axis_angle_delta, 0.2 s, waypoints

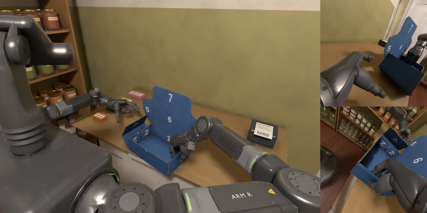R 422 -143 912, 0 0 -100, 9 100 0, 7, tips 15 32 124, 24 54 126, 6 53 125, -10 40 64, -21 39 58. L 534 198 951, -32 -79 -52, -84 49 -24, 96, tips 15 13 123, 24 -106 124, 6 -106 125, -10 -40 66, -21 -39 60. Base. Camera -98 -350 1469, 76 43 -49, 49 -87 1

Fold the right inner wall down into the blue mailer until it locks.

right position: 0.0 0.0 -0.1; rotation: -0.27 -0.86 0.43 0.1; gripper: 0.0; thumb: 0.0 0.6 -0.1; index: -0.1 -0.6 -0.2; middle: 0.0 -0.2 0.0; ring: 0.0 0.0 -0.2; little: 0.0 0.0 -0.2
left position: -1.0 0.5 0.2; rotation: 0.12 -0.78 -0.61 18.0; thumb: 0.0 -0.1 0.0; index: 0.0 0.0 0.0; middle: 0.0 0.0 0.0; ring: 0.0 0.1 0.1; little: 0.1 -0.1 0.1
base: 0.0 0.0 0.0
